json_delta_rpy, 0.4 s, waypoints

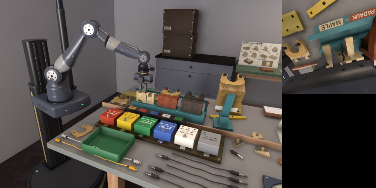R 508 316 117, -1 0 -100, 97 24 -1, 19. Base. Camera 1209 -582 578, -58 72 -38, 78 63 1

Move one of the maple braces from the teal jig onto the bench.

{"arm": {"position": {"x": -3.2, "y": 4.3, "z": 64.3}, "grip": 0.09}}
